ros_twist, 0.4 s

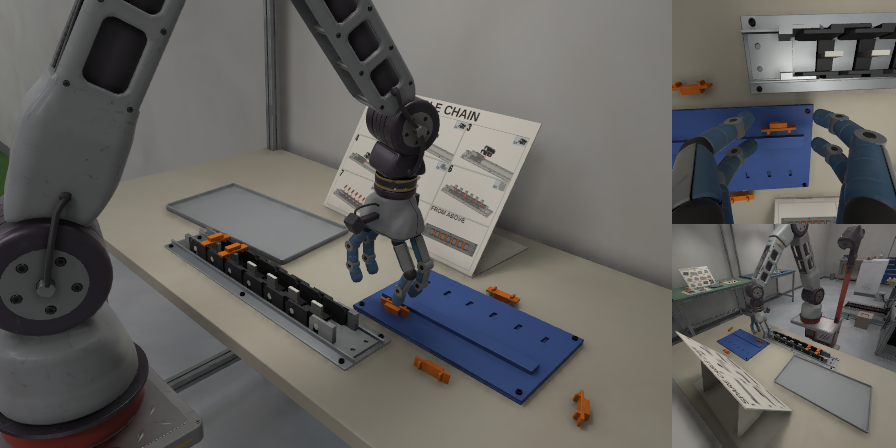R 724 -116 911, 1 4 -100, 0 100 4, 65, tips 18 -41 147, 18 40 147, -18 41 147, -18 -41 147. Base. Camera 154 -574 1341, 64 64 -42, 71 -70 3

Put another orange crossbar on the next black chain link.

twist: {linear: {x: 0.006, y: -0.014, z: -0.047}, angular: {x: -0.05, y: 0.01, z: 0.07}}
gripper: {position: 0.065}
thumb: {thumb_x: 0.000, thumb_y: 0.000, thumb_z: 0.000}
index: {index_x: 0.000, index_y: 0.000, index_z: 0.000}
middle: {middle_x: 0.000, middle_y: 0.000, middle_z: 0.000}
ring: {ring_x: 0.000, ring_y: 0.000, ring_z: 0.000}
cmd_vel: {linear: {x: 0.000, y: 0.000}, angular: {z: 0.000}}
